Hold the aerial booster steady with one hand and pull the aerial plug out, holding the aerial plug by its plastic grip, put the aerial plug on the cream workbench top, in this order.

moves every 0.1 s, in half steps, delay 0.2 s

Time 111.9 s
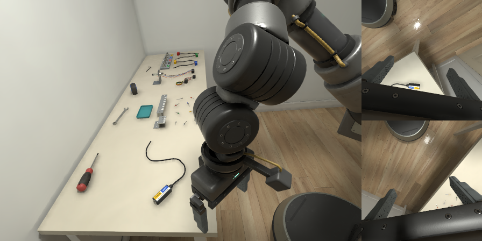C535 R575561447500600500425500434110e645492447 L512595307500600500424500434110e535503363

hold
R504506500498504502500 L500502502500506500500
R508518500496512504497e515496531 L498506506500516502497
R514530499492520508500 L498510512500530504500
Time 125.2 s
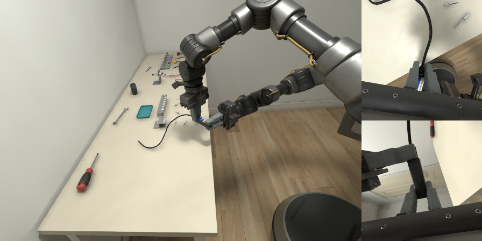C535 R512619406415500447500600500019e629615468 L503621420500600500575500566011e561524419

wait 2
L498500504
L496500506
L492500510
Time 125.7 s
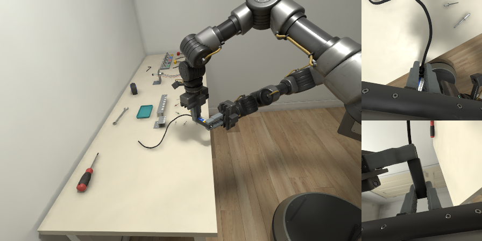C535 R512619406415500447500600500019e629615468 L503621420500600500575500566011e561524419

L487500514
L481498519
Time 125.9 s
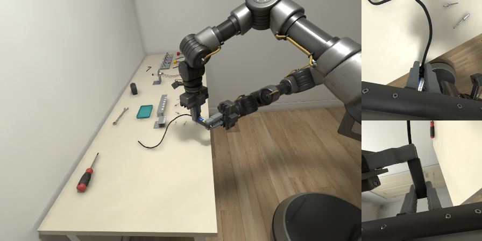C535 R512619407415500447500600500019e629615468 L503621421500600500575500566011e560524419

L475498525
L469498531
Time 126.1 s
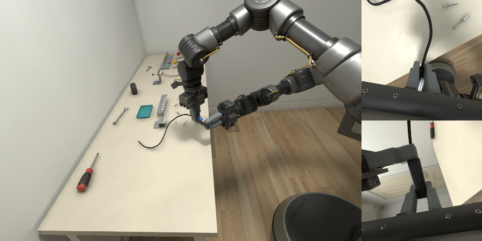C535 R511619408415500448500600500019e629614468 L502621422501600500575499566011e559525418

L467498533502500504500
L469498533
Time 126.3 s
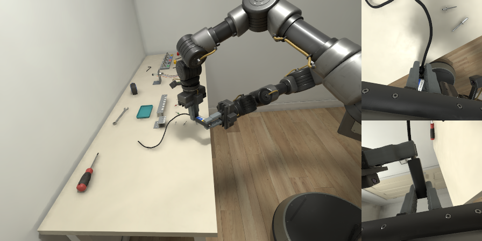C535 R511619408415500448500600500019e629614468 L500621424501600499575500566011e557526418

L477498525
L483500519
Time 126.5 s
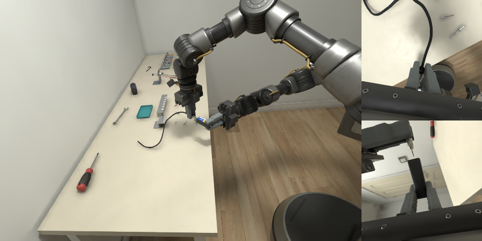C535 R512619406415500447500600500019e629615468 L497621427500600500575500566011e555527417

L489500514
hold
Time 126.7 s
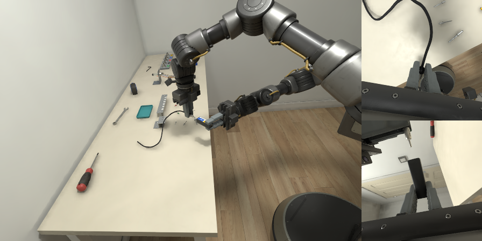C535 R512619406415500447500600500019e629615468 L495621430500600500575500567011e553528416

hold
L500498500
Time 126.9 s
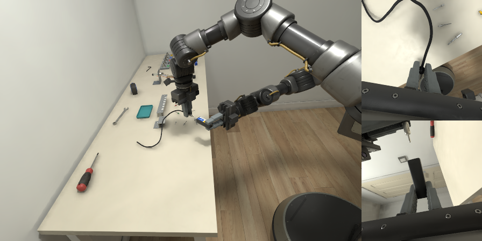C535 R512619406415500447500600500019e629615468 L494621430500600500575500566011e553528416

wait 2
L493500486500504500500
L485504469500510500500
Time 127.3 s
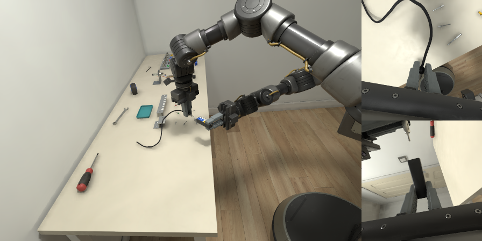C535 R512619406415500447500600500019e629615468 L494621430500600500575500566011e553528416

L478510447500518500500
R500500500 L475516435500524500500
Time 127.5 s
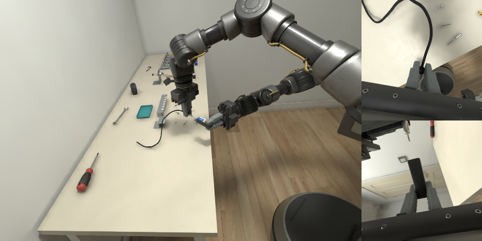C535 R512619406415500447500600500019e629615468 L493621429500600500576500565011e552528415

L473526423500530500500
L473534419500536500500
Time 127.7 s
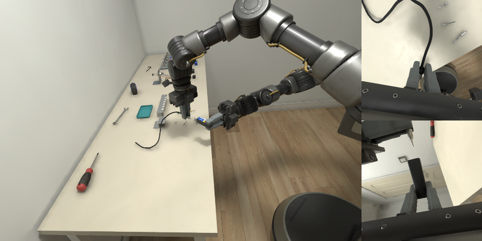C535 R512619406415500447500600500019e629615468 L491622424500600500580500560011e549529414

L475546417500540500500
L477554421500542500500
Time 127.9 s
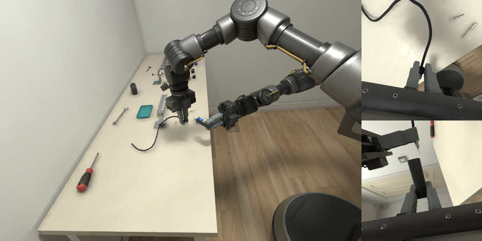C535 R512619406415500447500600500019e629615468 L489625416500600500586500552011e546532413

L481566427498540500500
L484570439500538502500
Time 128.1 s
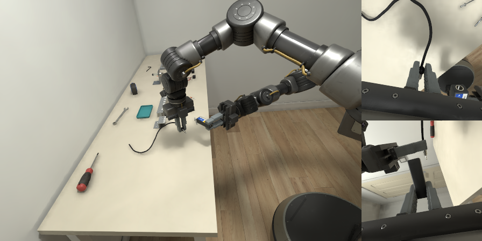C535 R512619406415500447500600500019e629615468 L486629409500600501592500539011e543536412

L490572456500532502500
L493566470500526500500
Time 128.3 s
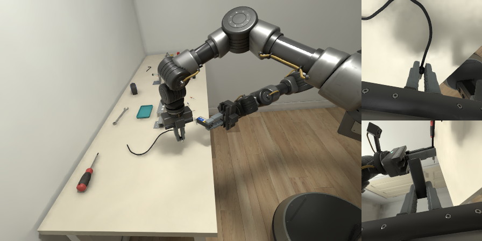C535 R512619406415500447500600500019e629615468 L484635402500600500596500527011e539542411

L497554484500516500500
L498540492500510500500
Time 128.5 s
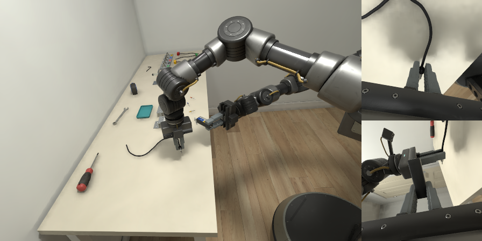C535 R512619406415500447500600500019e629615468 L483642398500600500599500517011e537547411

L500526498
L500514500
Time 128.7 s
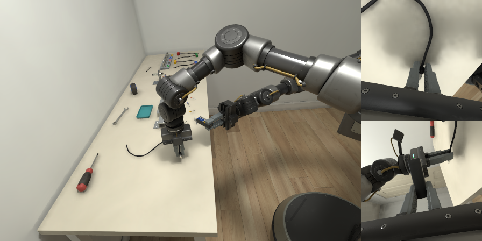C535 R512619406415500447500600500019e629615468 L483648396500600500599500512011e536551410

hold
L500502500
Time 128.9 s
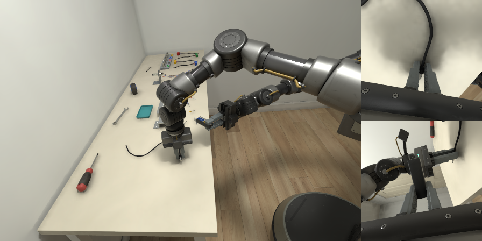C535 R512619406415500447500600500019e629615468 L483650396500600500599500510011e536552410

hold
hold
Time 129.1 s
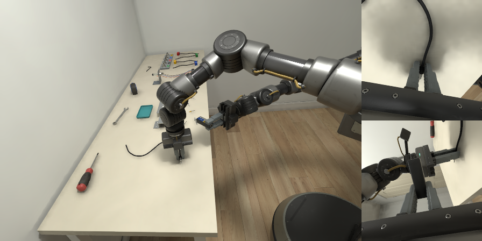C535 R512619406415500447500600500019e629615468 L483650396500600500599500510011e536552410

L502500500500500500517
hold
hold
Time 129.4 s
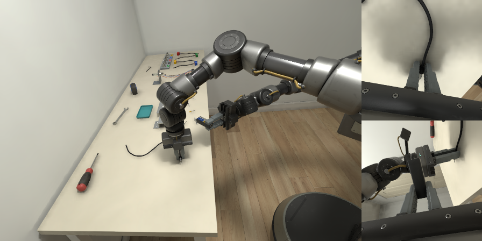C535 R512619406415500447500600500019e629615468 L483650396500600500599500511011e536552410

hold
hold
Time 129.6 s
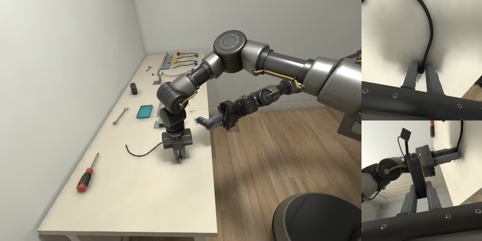C535 R512619406415500447500600500019e629615468 L483650396500600500599500510028e536552411

hold
L500488500500500500506
L500470502500496500500
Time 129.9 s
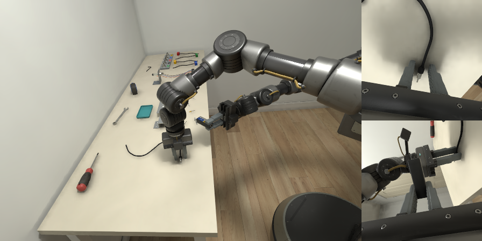C535 R512619406415500447500600500019e629615468 L483650396500600500599500510028e536552411

L502448510500492500512
L507430522500486500500
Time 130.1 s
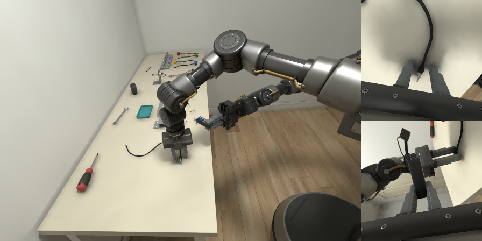C535 R512619406415500447500600500019e629615468 L483648396500600500599500511034e536551410

L510418538500480500500e530434507
L516414557500472500500e538430510
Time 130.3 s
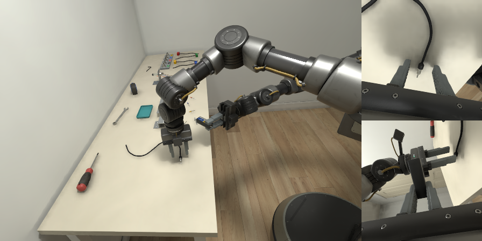C535 R512619406415500447500600500019e629615468 L483642398500600500599500515046e538546411

L523418569500466500500e542434512
L531426581500462500500e547442516
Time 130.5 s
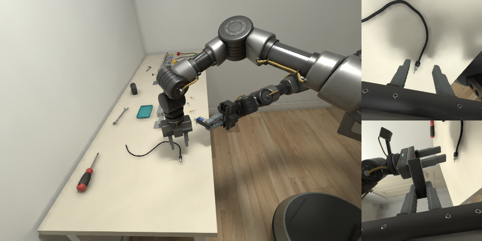C535 R512619406415500447500600500019e629615468 L484634403500600500597500524046e541539412

L545438582500458500500
L559450576500454500500
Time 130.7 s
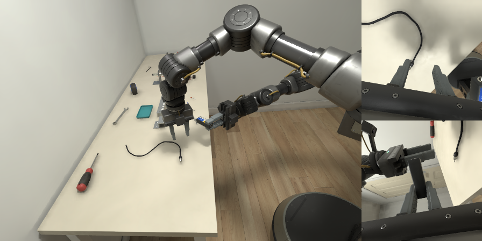C535 R512619406415500447500600500019e629615468 L487627410500600500593500536046e546534413

L570466553500454500500
L575484517500462500500
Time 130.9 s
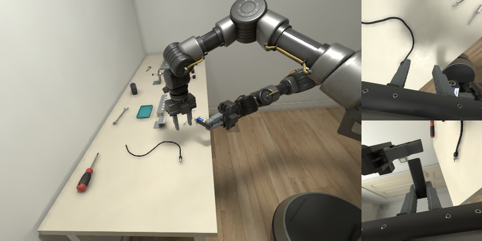C535 R512619406415500447500600500019e629615468 L492622418499600500587500549046e552529416

L567498489500472500500
L549506474500484498500
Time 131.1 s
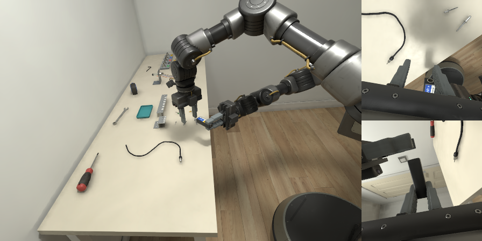C535 R512619406415500447500600500019e629615468 L500620421499600500579501561046e559526419

L531506475500492498488
L519504479
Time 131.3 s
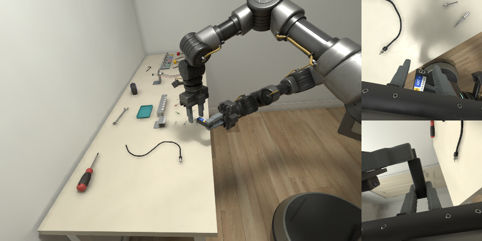C535 R512619406415500447500600500019e629615468 L505620419499600500575500566046e563525421

L513502486500500500460
L508500492500500500460
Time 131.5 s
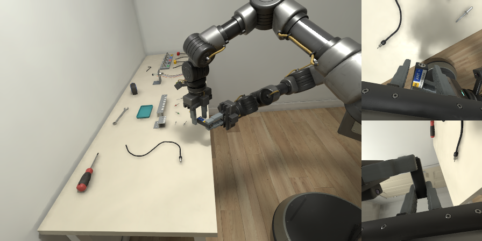C535 R512619406415500447500600500019e629615468 L507621416500600500574500567041e564525421

hold
hold
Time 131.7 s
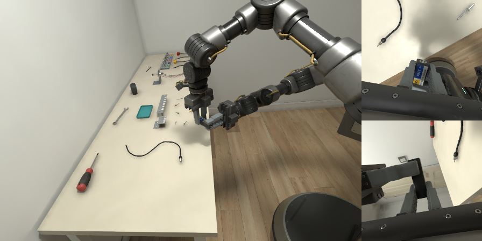C535 R512619406415500447500600500019e629615468 L508621415499600500574500567024e565525421

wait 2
R498500502500500500531
hold
